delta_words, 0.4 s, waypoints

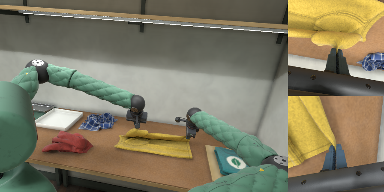R 316 626 1022, 5 90 43, 10 -44 89, 4. L 0 560 998, 5 88 48, -99 -2 15, 3. Base. Camera 680, 3 35 94, 100 -7 0

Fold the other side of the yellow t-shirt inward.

R left 2 down 9 near 9 tipaway 5 open 2 L left 4 down 31 near 35 tipaway 0 close 3 B500500500
